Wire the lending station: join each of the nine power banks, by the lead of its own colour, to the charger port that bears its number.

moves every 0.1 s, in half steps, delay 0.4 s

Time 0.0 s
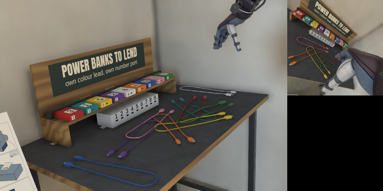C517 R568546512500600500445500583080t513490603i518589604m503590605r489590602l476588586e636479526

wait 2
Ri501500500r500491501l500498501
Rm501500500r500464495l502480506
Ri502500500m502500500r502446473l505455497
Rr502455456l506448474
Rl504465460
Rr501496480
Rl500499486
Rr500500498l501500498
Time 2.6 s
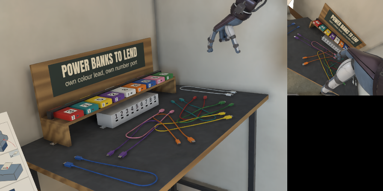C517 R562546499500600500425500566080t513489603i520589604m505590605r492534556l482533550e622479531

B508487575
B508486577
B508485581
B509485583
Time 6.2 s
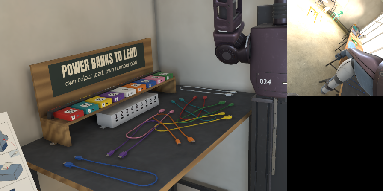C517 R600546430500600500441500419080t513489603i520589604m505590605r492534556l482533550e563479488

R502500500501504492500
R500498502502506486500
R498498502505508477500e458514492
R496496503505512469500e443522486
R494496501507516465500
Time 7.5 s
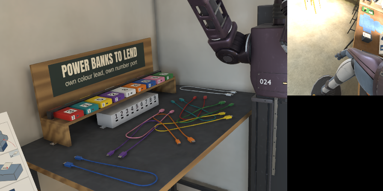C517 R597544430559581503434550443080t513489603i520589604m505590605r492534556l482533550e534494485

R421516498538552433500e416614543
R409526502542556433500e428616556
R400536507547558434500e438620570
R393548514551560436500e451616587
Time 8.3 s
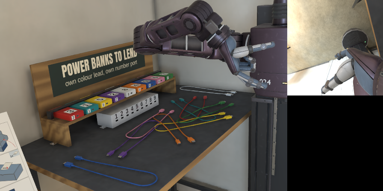C517 R564549430591507459502598521080t513489603i520589604m505590605r492534556l482533550e500539503

R395588581564562446500e519544627
R403584594565560450500e527514625
R413580604568558453500e534488618
R424570611566558457500e541468609
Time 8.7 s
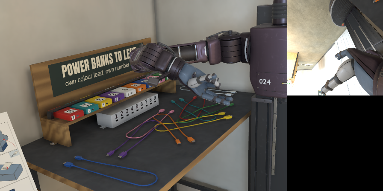C517 R538565439562499422557569545080t513489603i520589604m505590605r492534556l482533550e498556529

R434556613565554462500
R444544612564550466500
R452530607562548470500
R461516599561546474500e534404535
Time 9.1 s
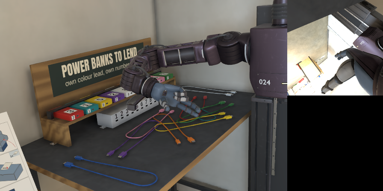C517 R518583461527526407592521532080t513489603i520589604m505590605r492534556l482533550e505555555

R468506592559542479500e528388514
R472498583562540480500e523384492
R478490566556536481500e519402481
R482486551550532484500e516416469
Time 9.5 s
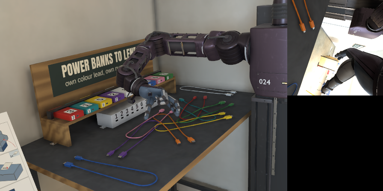C517 R506591484505561421600491500080t513489603i520589604m505590605r492534556l482533550e514541568

R486484539545526489500e512422458
R490484526541522492500e507430450
R493484517539520492500e504440449
R495486509535518493500e502450447
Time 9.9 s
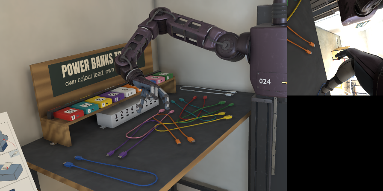C517 R501590500498588452593484467080t513489603i520589604m505590605r492534556l482533550e518518565

R497488505530516495500e502460447
R498492500526512496500e503468451
R501494496522510497500e500476458
R501494496518508497500
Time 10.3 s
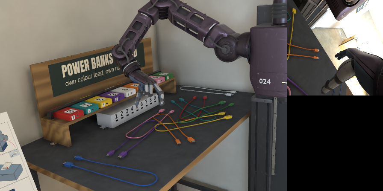C517 R499587506498598479586491450080t513489603i520589604m505590605r492534556l482533550e520505553

R501496496512504500500
R501498496508502501500
R502498498506502499500
hold
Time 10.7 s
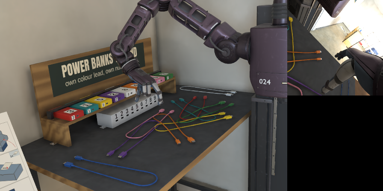C517 R498586506500600496582498442080t513489603i520589604m505590605r492534556l482533550e520499544

hold
hold
hold
hold
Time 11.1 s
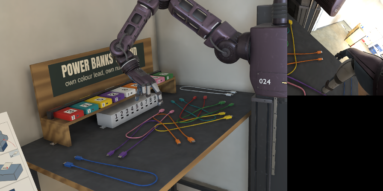C517 R498586506500600500581500441080t513489603i520589604m505590605r492534556l482533550e520498542

R504500497
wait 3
R502494500e501492496
R502482500e501480496
R504466497e500468500
R502454498e500458502
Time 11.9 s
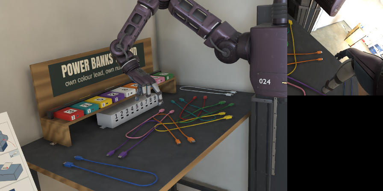C517 R498586506500600500581500441080t513489603i520589604m505590605r492534556l482533550e520498542

R502444500e504452501
R502448500e504454501
R502456500e500460502
R502460500e498462500
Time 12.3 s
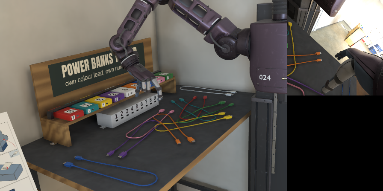C517 R499579506500600500581500441080t513489603i520589604m505590605r492534556l482533550e520491541

R502460498e498460500
R502460498e498460500
R502458500e498460500
R502460500e498460500
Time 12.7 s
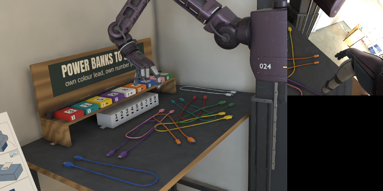C517 R498569506500600500581500441080t513489603i520589604m505590605r492534556l482533550e521482541

R502470500e494466501
R502486498e492482501
R502496498e496494501
hold
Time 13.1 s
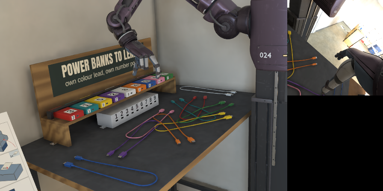C517 R498560506500600500581500441080t513489603i520589604m505590605r492534556l482533550e521473541

hold
R504508514t500509501i500488501m500491500e499510520
R507520529500502500500t500512501i500485501m500488500e498520539
R508536553t500512501i500487500m500488500
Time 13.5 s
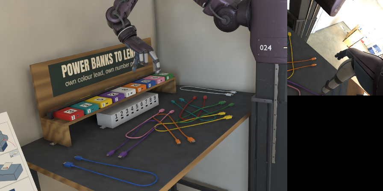C517 R498559506500600500581500441080t513489603i520589604m505590605r492534556l482533550e520470541

R509548571500502500500t500512500i500489500m500488500
R511556581500504500500t500512500i500488500m500488500
R511560585t500513500i500488500m500488500
R511562587500504502500t500512500i500488500m500488500
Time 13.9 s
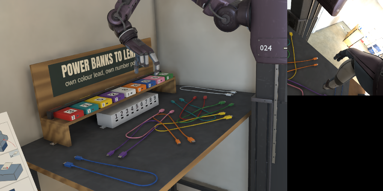C517 R499563512500600500580500440064t513500605i520575605m505579605r492534556l482533550e520474547

R511562587t500510500i500495500m500489500
R511560587502502500500t500508500i500495500m500495500
R511560587502504500500t500503500m500496500
R511562587t500500499i500499500m500499500e489544522
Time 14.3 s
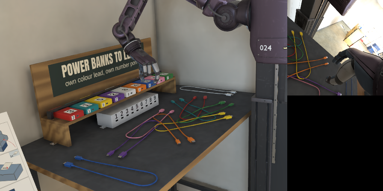C517 R501576530500600499578499438036t513514605i520562605m505565605r492534556l482533550e519480556

R511562587502502502500t501509498i500494499m500493498r500500499l500500499e487548518
R511560587502504502500t500501500i500499500m500499500r500499500e489554520
R511560585t501510498i499495499m500495498r500500499
R510560579500504500500t499497501i500502500m500502501r500500501l501500500
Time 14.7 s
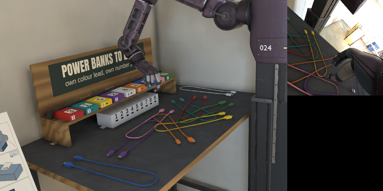C517 R503589549500600499577499436024t513520605i520557605m505558605r492534556l482533550e518489562

R509556569
R505548546
R503534518502500502500
R502518502
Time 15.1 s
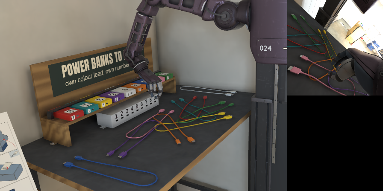C517 R506602568500600499575499434014t513527603i519553605m505554604r492534555l482533550e516502567

hold
hold
hold
hold
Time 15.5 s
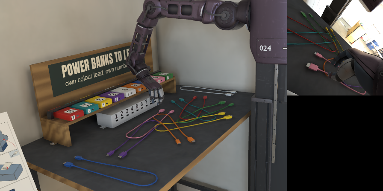C517 R506610574500600499575499434021t512522605i520556605m505556605r492534556l482533550e514510568

hold
R500498498
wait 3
R507510503
R511522508
R514534514502500500500
R514540514
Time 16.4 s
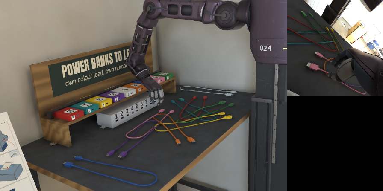C517 R506610574500600499575500434021t512522605i520556605m505556605r492534556l482533550e514510568

R512540510
R507534503
R504526499
R502516498
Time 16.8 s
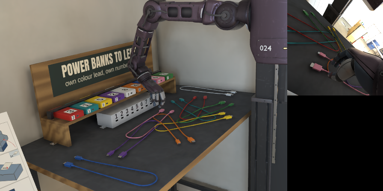C517 R508616577500600500575500434021t512522605i520556605m505556605r492534556l482533550e514516568

R500510498
hold
Rm500502502
hold
